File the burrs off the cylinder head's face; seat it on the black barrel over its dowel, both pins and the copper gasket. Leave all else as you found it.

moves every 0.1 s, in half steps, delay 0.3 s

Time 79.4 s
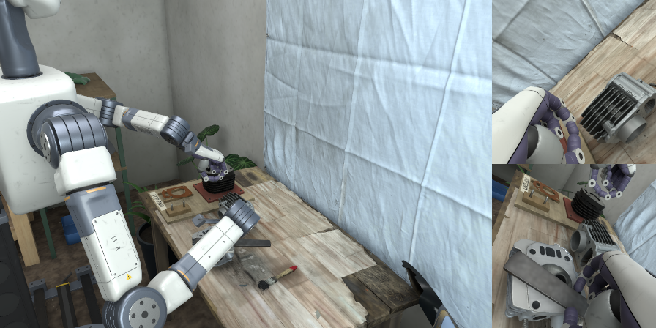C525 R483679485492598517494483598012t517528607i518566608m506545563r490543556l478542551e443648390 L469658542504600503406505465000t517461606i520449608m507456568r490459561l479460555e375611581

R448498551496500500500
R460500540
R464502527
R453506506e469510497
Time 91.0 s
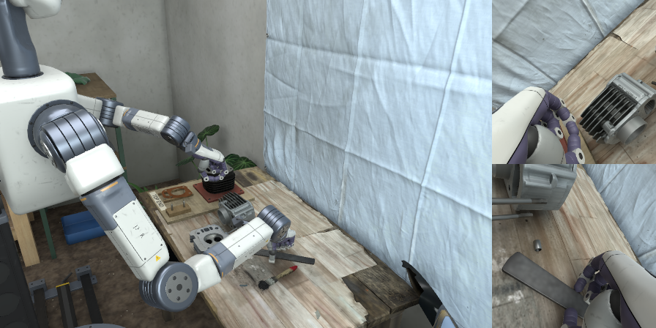C525 R516696492501600503529496596012t517527607i517565608m507543571r490541563l478539557e454649409 L469659542504600503406505465000t517461606i520449608m507456568r490459561l479460555e375611581

R500498500t501508497i502490496
R500494500
R500490500t500509496i502489495m500501499
R502486499t500510495i502489494r500501499l500500499
R502482499
R501476502t500512494i502488493m500500499
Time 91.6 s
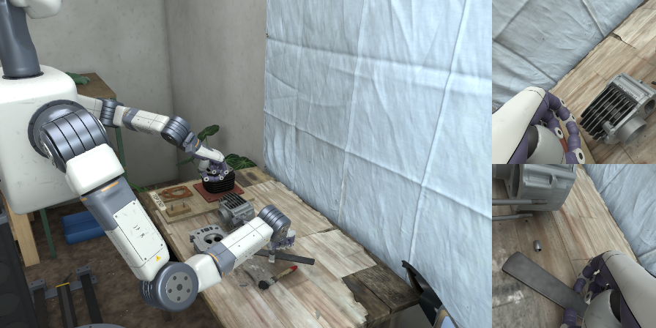C525 R516696492501600503529497596012t518527607i518565609m507543570r490541562l479540556e454649409 L469659542504600503406505465000t517461606i520449608m507456568r490459561l479460555e375611581

R499470503
R500468500t500513494i502486493
R500478500
Rt500514493i502485492m500500499r499500499l500500499
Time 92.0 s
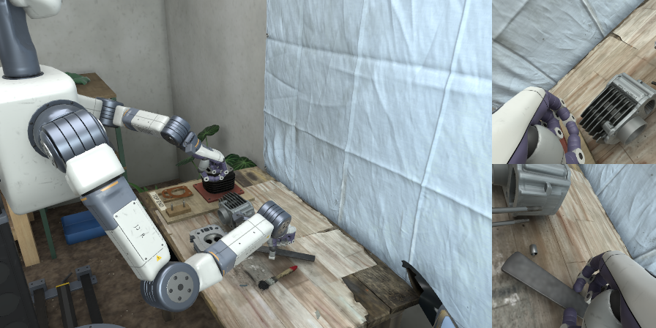C525 R516692492501600503529497596012t518527607i518565608m507544569r490542561l478540555e455648408 L469659542504600503406505465000t517461606i520449608m507456568r490459561l479460555e375611581

hold
Rt501516492i503484491
hold
R502486499
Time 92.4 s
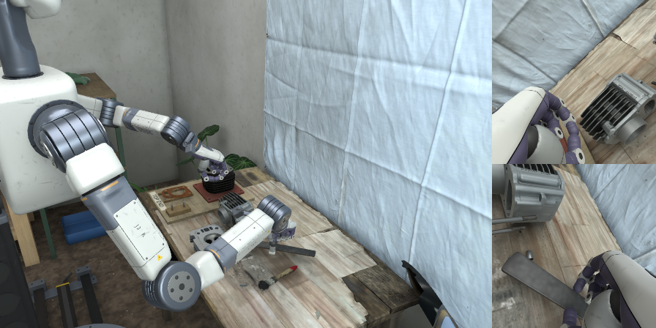C525 R516689492501600503529497596012t518527607i518565609m507544568r490541560l478540555e456648407 L469659542504600503406505465000t517461606i520449608m507456568r490459561l479460555e375611581

R507464496500502500500t501517491i502483490m500500499r500500499l501501499
R529458502500510500500e513496516
R558472518500524500500t501519490i503482489e519496542
R581494531501536502500
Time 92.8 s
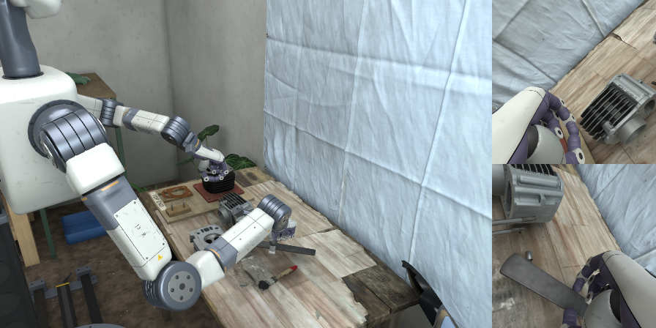C525 R516687492501600503529497596012t518527607i519564609m507544567r490541560l478540554e456648407 L469659542504600503406505465000t517461606i520449608m507456568r490459561l479460555e375611581

R590504535500540500500t500520489i503481488m500500499r500501499
R593508536499540498500
R590510535499540498500t503514494i497488494l500500499
R579518532500534500500t503510497i501490497m500500499r500500499
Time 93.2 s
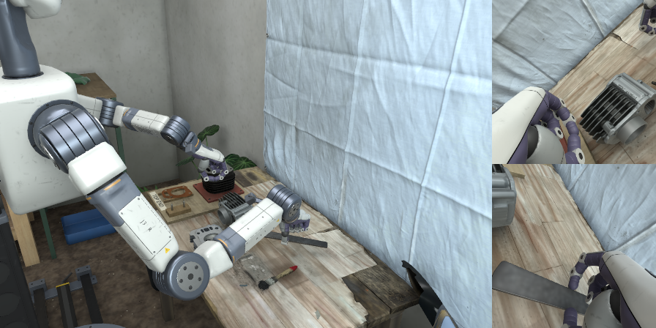C525 R528683496501600503545497589011t516527607i528564609m507544567r490541559l479541553e460647414 L469659542504600503406505465000t517461606i520449608m507456568r490459561l479460555e375611581

R558528523500526500500t501494505i498502506m499500509r500498508l500498507
R528522510t501496504i499500505r500498508
R506512503t501499503i500500503
Rt500502501
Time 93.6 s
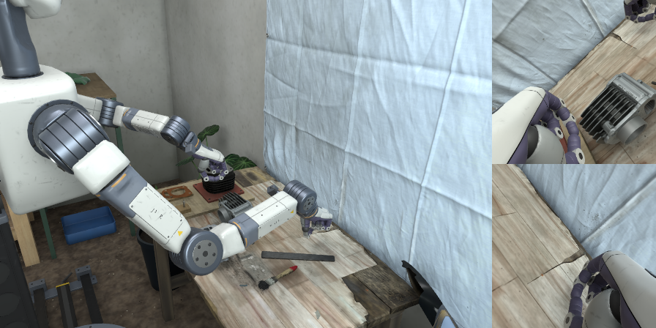C525 R544685502501600503564497576000t517541603i520552603m507544566r490542558l478541553e466642429 L469658542504600503406505465000t517461606i520449608m507456568r490459561l479460555e375611581

Rt500505500
R498498496500496500500t499491500i498513500
R491496491500490500500t498482500i497522500
R481494486500480500500t499483501
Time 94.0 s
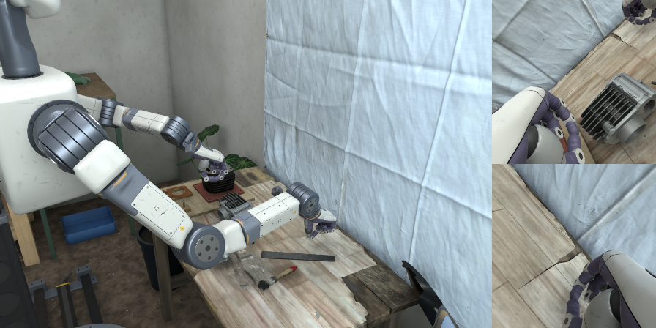C525 R547687503502600503568497573000t518538607i520552608m506544574r490540566l478539560e467641432 L469658542504600503406505465000t517461606i520449608m507456568r490459561l479460555e375611581

R471494480500470500500t499489501
R466492475500464500500t500496499
R465492474500462500500t500498499
R463492475500462500500
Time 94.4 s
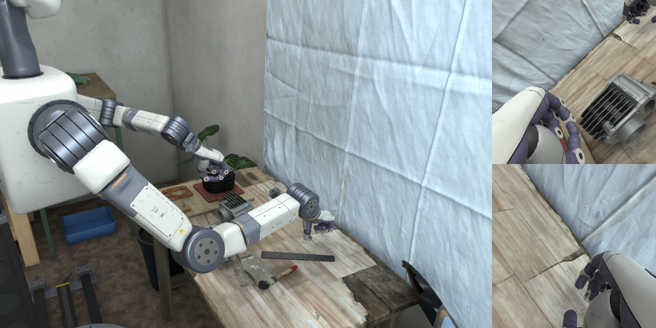C525 R545687502502600503561497579020t516523607i517572608m506544575r490540566l478539560e467642430 L469659542504600503406505465000t517461606i520449608m507456568r490459561l479460555e375611581

R463490475500462500500
R465492474500462500500
R465492474501464502500
R469492476501468502500
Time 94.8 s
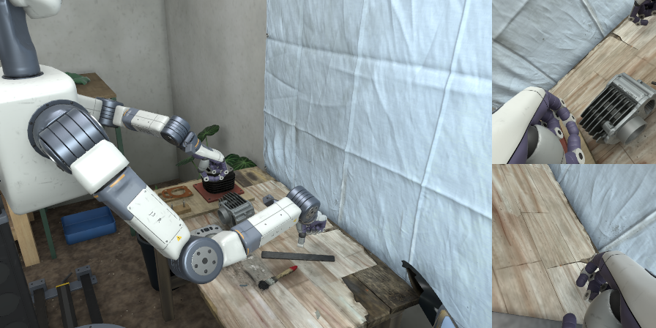C525 R539685497502600503542496591023t516520606i517574608m506544575r490540566l478539560e467642421 L469659542504600503406505465000t517461606i520449608m507456568r490459561l479460555e375611581

R476494481500474500500
R485496490500482500500
R493498495
hold
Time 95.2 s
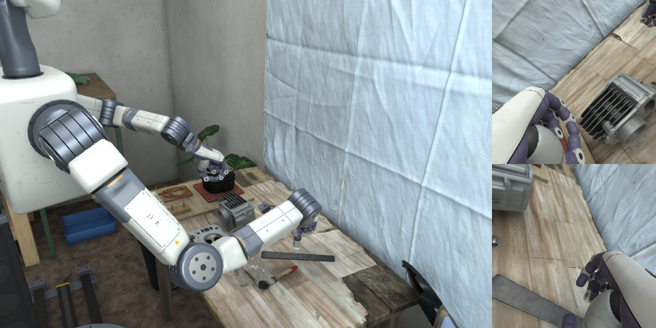C525 R531683491501600504516496599023t516520606i517574608m506544575r490540566l478539560e467641415 L469659542504600503406505465000t517461606i520449608m507456568r490459561l479460555e375611581

hold
hold
R501522497500502500500
R502542495500506500500
R502552495500506500500
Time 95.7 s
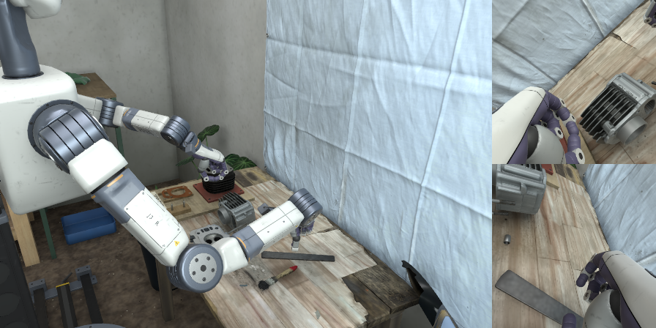C525 R530683490501600504510496599023t516520606i517574608m506544575r490540566l478539560e468641413 L469659542504600503406505465000t517461606i520449608m507456568r490459561l479460555e375611581

R502548495500506500500
R501538497
R500530500
R500522500
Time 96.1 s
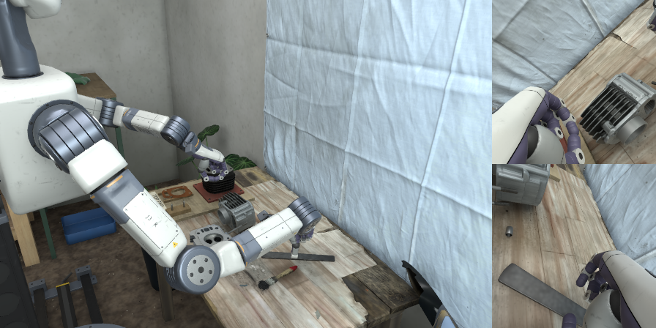C525 R530689490501600504513496599023t516520606i517574608m506544575r490540566l478539560e466642413 L469659542504600503406505465000t517461606i520449608m507456568r490459561l479460555e375611581

R500516500
R500510500
hold
hold
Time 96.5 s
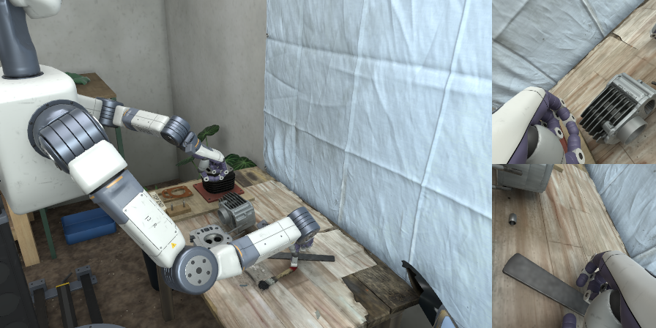C525 R530696489501600504514496599023t517520606i517574608m506544575r490540566l478539560e465643415 L469659542504600503406505465000t517461606i520449608m507456568r490459561l479460555e375611581

R499506498t500505500i500495500
R499502498
R499500498i501495500
Ri501495500
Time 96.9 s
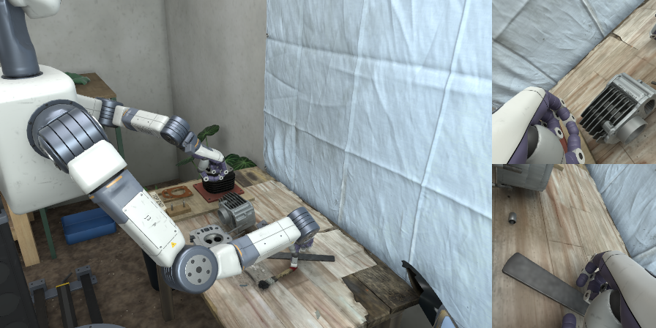C525 R530696489501600503514497599024t517520606i517574608m506544575r490540566l478539560e465643415 L469658542504600503406505465000t517461606i520449608m507456568r490459561l479460555e375611581

Rt501502500i501495500
Rt501502500i500500499
Rt501503500
Rt500504500
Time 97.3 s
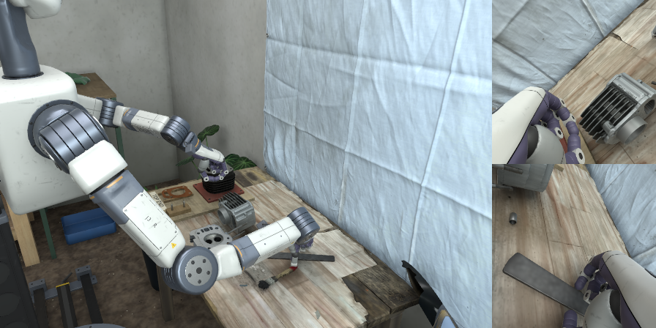C525 R530696489501600503514497599016t517524606i517568608m506544575r490540566l478539560e465643414 L469659542504600503406505465000t517461606i520449608m507456568r490459561l479460555e375611581

Rt500504500
Rt500504500
Rt500501500
Rt500501499i500497500m500500499r500500499l501500499
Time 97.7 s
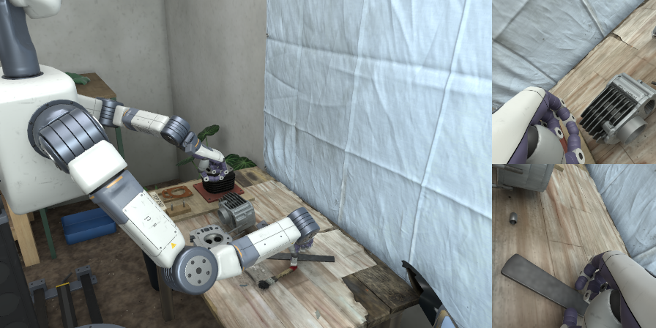C525 R530696489501600504514496599014t517527607i517569607m506544575r490540566l478539560e465643414 L469658542504600503406505465000t517461606i520449608m507456568r490459561l479460555e375611581

Rt500504497i501494498m501500497r500500497l501500497
Rt501509496i502490496
R500500500t501508497i501492497m500500497r500500497
R500496500t501507498i501494498m500500497r500500497l501501497
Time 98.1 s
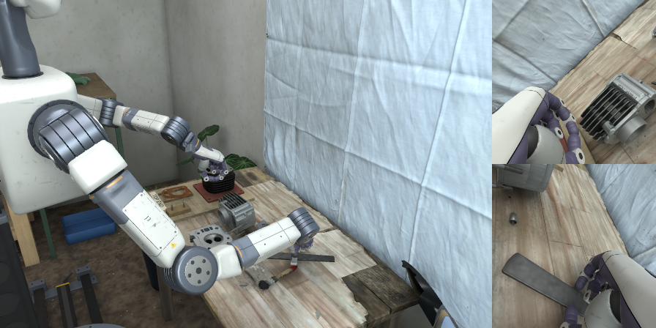C525 R530696489501600504514496599011t517529606i517568607m506544574r490540566l479539560e465643414 L469659542504600503406505465000t517461606i520449608m507456568r490459561l479460555e375611581

R500492500t500504499i500496500m500500497r500500497
R502490499t499496503i499500504m500500504r500500504l500500503
R502488499t499497503i499499504
R501486502t499499503i500498503
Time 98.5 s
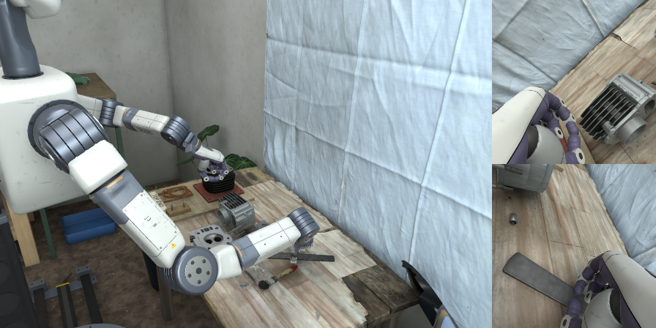C525 R530696489501600504514496599000t518537603i519559604m506544571r490540562l479539557e465643414 L469659542504600503406505465000t517461606i520449608m507456568r490459561l479460555e375611581

R501486502t500503501i501495500
R500490500t500504501i501495500
R500494500t500504500i500495500
Rt500503500
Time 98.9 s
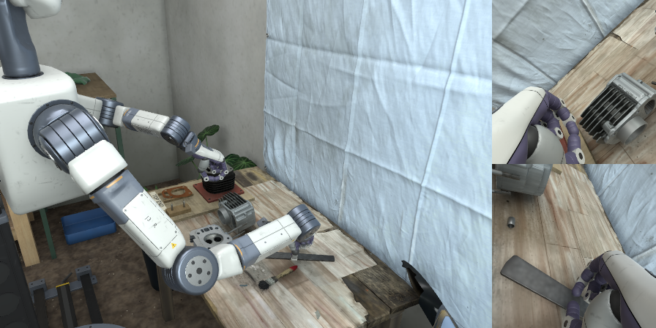C525 R530693489501600504514496599000t517536606i518557608m506544574r490540566l479539559e465643414 L469659542504600503406505465000t517461606i520449608m507456568r490459561l479460555e375611581

Rt500504500
Rt501502498i501497498r500500499
Rt501506496i502492495m500500497r500500497l500500498
R502500499t501503497i501495496m500500498r500500498
R508500498500498500500t500495500i499506499l500500499
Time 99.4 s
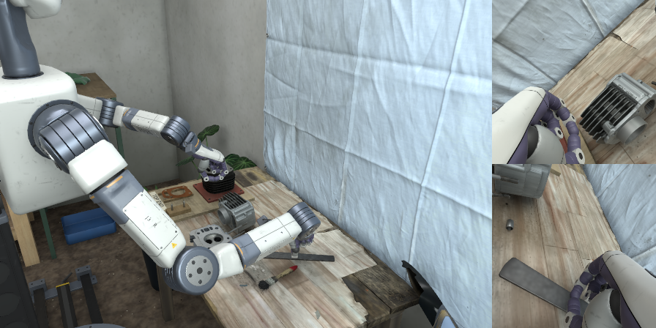C525 R530692489501600504514496599000t517540607i519553609m506544574r490540566l479539560e465643413 L469659542504600503406505465000t517461606i520449608m507456568r490459561l479460555e375611581

R513500499t499485502i496518500m500500502r500500502l500500501
R516502500500498500500t499481501i497522501
R513502499t499485501
R515502498500498500500t499491501
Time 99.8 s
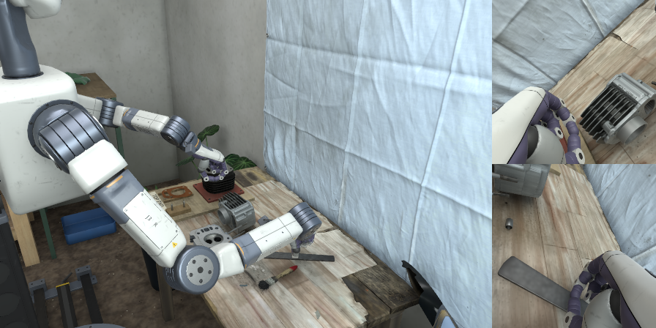C525 R531692489501600504513496599000t518539606i519554607m506544572r490540564l478539558e466643414 L469659542504600503406505465000t517461606i520449608m507456568r490459561l479460555e375611581

R515500498t500497499
R515500498500498500500
R513500499500498500500t500500499
R516500500500498500500
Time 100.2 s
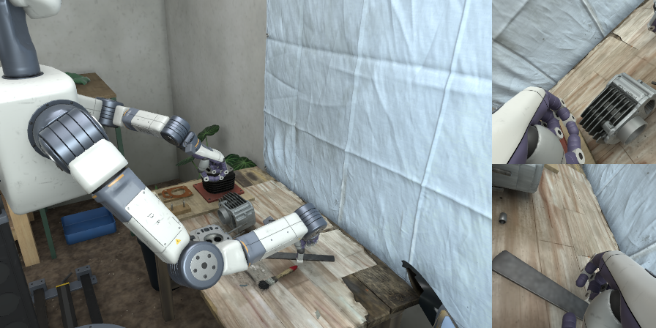C525 R534692489501600504512496599023t517521608i517574608m506544574r490540566l478539559e468641416 L469659542504600503406505465000t517461606i520449608m507456568r490459561l479460555e375611581

R515500498500498500500
R515502498500498500500
R511500499500498500500
hold
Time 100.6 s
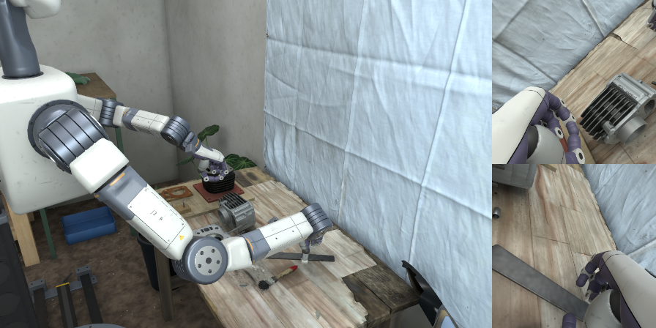C525 R537692489500600504511496599023t517521606i517574608m506544574r490540566l478539559e470640418 L469659542504600503406505465000t517461606i520449608m507456568r490459561l479460555e375611581

hold
R503508501
R504516503
R504518503
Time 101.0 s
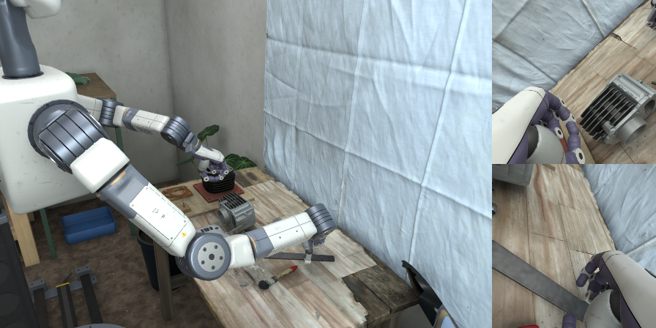C525 R539692489500600504510496599023t517521607i517574608m506544574r490540566l478539559e471638419 L469659542504600503406505465000t517461606i520449608m507456568r490459561l479460555e375611581

R503514501
R502512499
R500512500
hold
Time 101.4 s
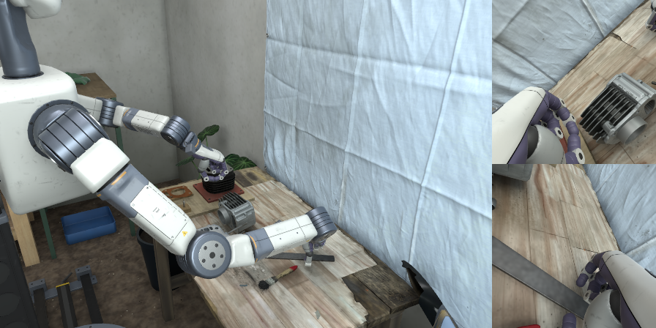C525 R539695489500600504510496599023t517521607i517574608m506544574r490540566l478539559e472638420 L469659542504600503406505465000t517461606i520449608m507456568r490459561l479460555e375611581

hold
R500504500500498500500
hold
hold
hold
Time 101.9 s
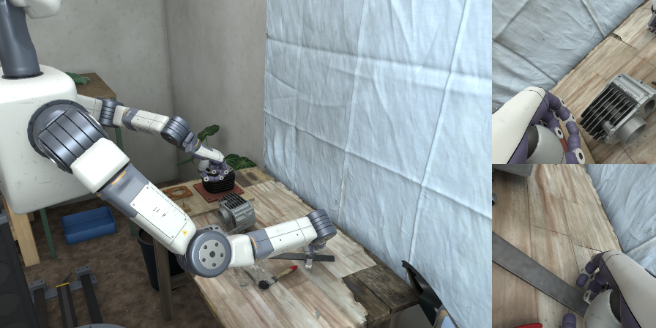C525 R539697489500600504510496599023t517520606i517574608m506544574r490540566l478539559e472638421 L469658542504600503406505465000t517461606i520449608m507456568r490459561l479460555e375611581

R500500500t500505500i500495499
hold
R500498500i500495500
Ri500495500
Rt500501500i500495500
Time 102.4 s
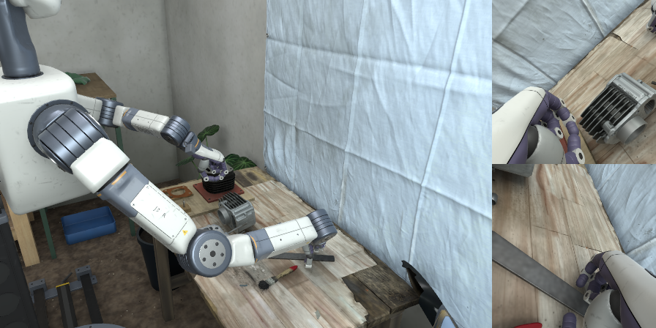C525 R539697489500600504509496600020t517522606i517572608m506544574r490540566l478539559e472638421 L469659542504600503406505465000t517461606i520449608m507456568r490459561l479460555e375611581

Rt500497500i501495500
Rt500498500i500499500
Rt500501499i500498499m500500499r500500499
Rt500504499i500498498m500500497r500500498l501500498
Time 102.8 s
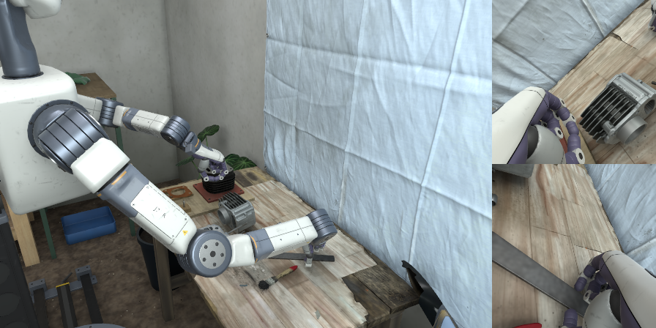C525 R539696489500600504509496600014t517526606i517566608m506544574r490540566l478539559e472638421 L469659542504600503406505465000t517461606i520449608m507456568r490459561l479460555e375611581

Rt501505499i501496498r500500497
Rm500500497r500500497l501501498
Rt501504499i501495499m500500497l500501498
Rt500505499m500500497r500501498
Rt500505498i501493497m500500497r500501498l500500498
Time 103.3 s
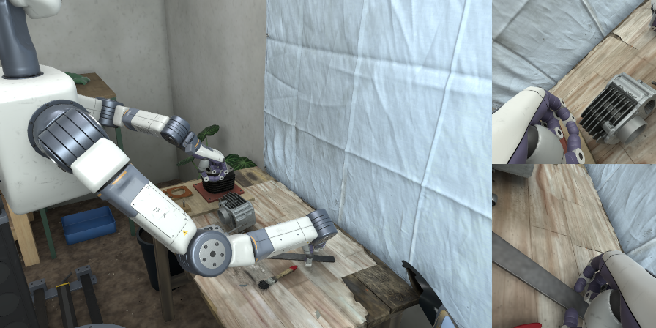C525 R539696489500600504509496600013t517526606i518564607m506544572r490540564l479539558e472638421 L469659542504600503406505465000t517461606i520449608m507456568r490459561l479460555e375611581

Rt500506498i501491497r500501498l500500498
hold
Rt500507497i501490496m500500498r500501498l500501498
R503504501500504500500
